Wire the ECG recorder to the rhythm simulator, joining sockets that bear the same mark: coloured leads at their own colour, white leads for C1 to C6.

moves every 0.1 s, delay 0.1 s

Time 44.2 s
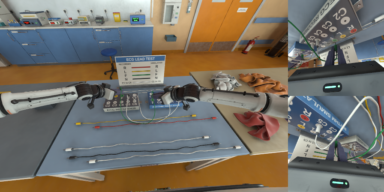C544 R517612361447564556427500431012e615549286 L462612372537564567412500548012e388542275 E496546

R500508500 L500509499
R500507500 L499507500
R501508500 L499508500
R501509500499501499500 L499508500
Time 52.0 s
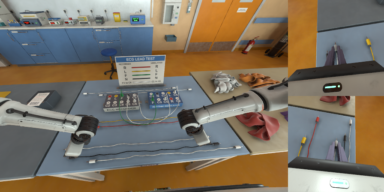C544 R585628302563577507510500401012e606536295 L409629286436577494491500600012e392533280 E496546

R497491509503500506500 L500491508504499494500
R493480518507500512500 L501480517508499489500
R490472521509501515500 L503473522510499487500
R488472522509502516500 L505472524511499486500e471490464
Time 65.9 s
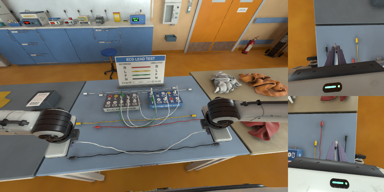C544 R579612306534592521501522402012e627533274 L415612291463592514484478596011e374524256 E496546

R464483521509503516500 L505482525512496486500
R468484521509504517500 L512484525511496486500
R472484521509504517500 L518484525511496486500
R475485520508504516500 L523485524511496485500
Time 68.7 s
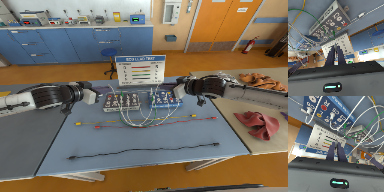C544 R528587359450554568422508437012e625543275 L453587352537554576412492548011e372535253 E496546

R500522505494500500500 L500522506494500499500
R499535507492500499500 L500534508492500499500e508503515
R499542507492500499500 L500541507491499500500e510504518
R499539505494500499500 L500539504493499500500e509507515
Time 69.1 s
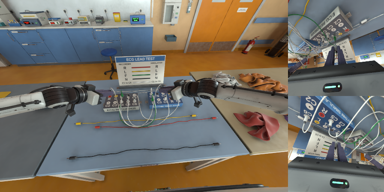C544 R528601362451561562423502437012e622546279 L453601355537562569412498548011e376536259 E496546

R500531502 L500531502
R501521500499500500500 L499521500
R501516499e498503501 L500515500
R500512500e497503502 L500512500
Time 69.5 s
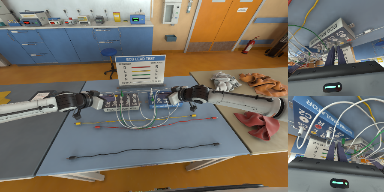C544 R528612362451563560423500437012e620549280 L453611356537564568412500548011e377540262 E496546

R500509501 L500510500
R501508500 L499508500
R501508499 L500507500
R501508500 L499507499
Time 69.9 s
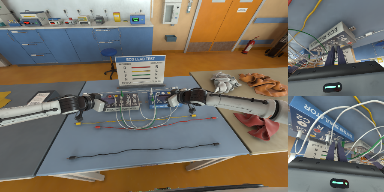C544 R528615363451562560423500437012e620551280 L453615356537563568412500548011e378543262 E496546

R501507500
hold
hold
L500503500
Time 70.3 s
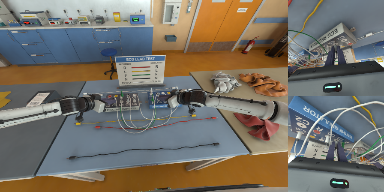C544 R528615363450562560423500436012e620551280 L453615356537563568412500548011e378544262 E496546

R501506500 L499505500
R501510500498500499500 L499509499498500501500
R501514500497500498500 L499513499
R501517500 L499516499497500501500
R501518499497501498500 L499517499
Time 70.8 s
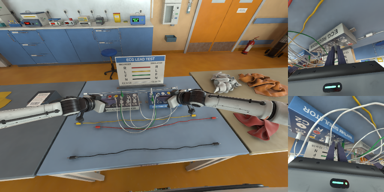C544 R528617363451563560423500436012e619552281 L453617357537563568412499548011e378544263 E496546

L499515499
R501510499 L499509499
R501503500498500499500 L499502500498500501500
R500499500 L500498500499500500500
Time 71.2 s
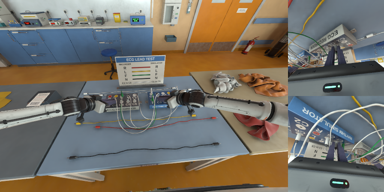C544 R527617363451563560423500436012e619552280 L453617356537563568412500548011e378544262 E496546

hold
R500499500500501500500
hold
hold
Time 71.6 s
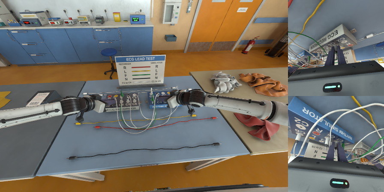C545 R527617362451563560422500437011e619552280 L453617356537564567412500548011e378544262 E496546

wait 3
R501498500
hold
hold
R500498500501500500513 L500498500501500500513
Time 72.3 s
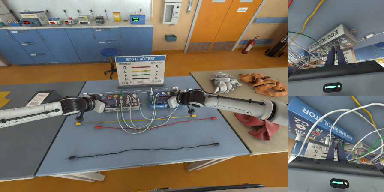C545 R528617362451564560422500437012e619552280 L453617356537564567412500548011e378544262 E496546

hold
hold
hold
hold
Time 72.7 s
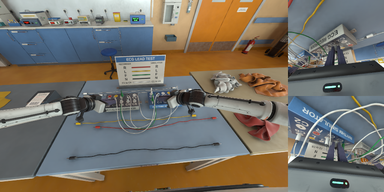C545 R527616363451563560422500437025e619552280 L453617356537564567412500548011e378544262 E496546

R502501499
hold
hold
hold
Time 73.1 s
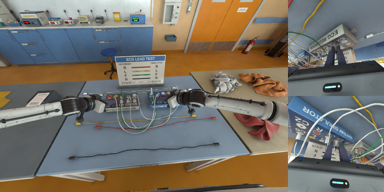C544 R528616363451563560422500437024e619552280 L453616356537563568412500548025e378544262 E496546

L499502498
R501497499 L498498497
R503489497 L498490496
R504479496499499498500 L498480495499500501500
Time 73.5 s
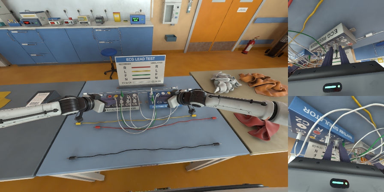C545 R528614362451563560422500437024e620551279 L452614355537563568412500548024e377542261 E496546

R504471495498497495500 L497472494497502504500
R504464493497496493500e502485501 L495465492495504507500e499462500
R507459491496495490500e503467503 L495459490494505509500e500458499
R511462487494494488500 L494461486493506511500
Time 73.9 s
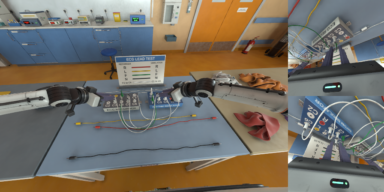C545 R530599359455571555426505433025e622540280 L450599352534570562415495552024e376528260 E496546

R515469483494493486500 L492471480491507513500
R517482478493492485500 L491482476490508514500
R520490478493492485500 L491489475490508514500
R521495477493492485500 L490495474490508514500
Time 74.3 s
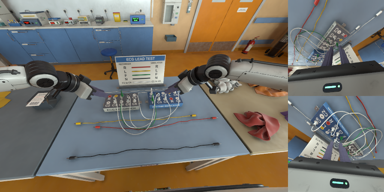C544 R538589350466584543436514424025e623530279 L446589342525584549423486563024e376518258 E496546

R522499477493493484500 L489499473490508514500
R523501476493493484500 L489501473491508514500e505486502
R524503475493492484500 L488503473491508515500
R525505475493492484500 L488505471490507515500
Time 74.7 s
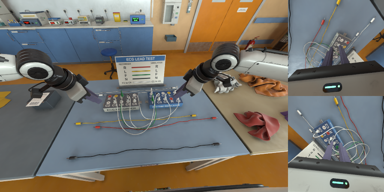C544 R548589340483593532450520416025e624527278 L442589330511593534435480574024e378513259 E496546

R525506475493493484500 L488506471490507514500
R526506474493493484500e500492499 L487506470491508514500
R527507473493493485500 L486507469491508514500
R529508472493493485500 L485508468491507514500
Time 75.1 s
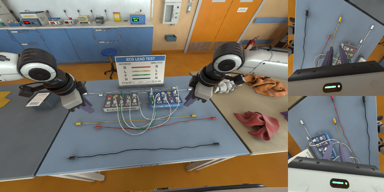C544 R560592328502598521465521409025e624524277 L436592317494598521449479583024e380510260 E496546

R530509472493493484500 L485509467490507514500e507492506
R531510471493493484500 L485510465490507514500e508492507
R532512470493492485500 L484512464491507514500e508495508
R533513469493492485500 L484513464491508514500e507499509
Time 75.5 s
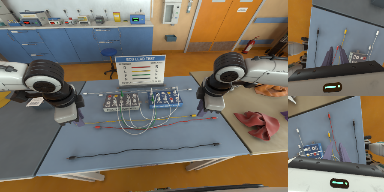C544 R574596315523596513480518404025e626525275 L429596301475596509463482591024e383507263 E496546

R534514469494493484500 L483514463490508514500e505508511
R532516469494493484500 L483516464490507514500e506513515
R530517470493493485500 L485518466491507514500
R527519474493493485500 L487519470491508514500
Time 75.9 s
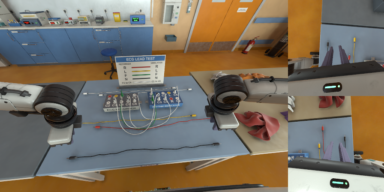C544 R588603302544590508495512401025e628528272 L422604286455589500477488597024e386511269 E496546

R522522478493492485500 L489522475491507514500
R514525482493493485500 L492525482491506513500
R507525488494494487500 L496525489492506511500
R503520493496496491500e483510521 L499521495495505507500
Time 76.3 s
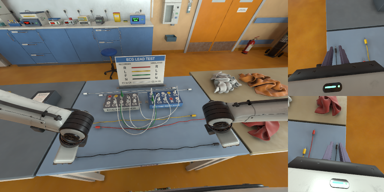C544 R595614294561579506507502400025e623533280 L419614277438579495489498599024e398519282 E496546

R502512497e491504510 L500512498498502503500
R500506499 L499505499
L500502500
hold
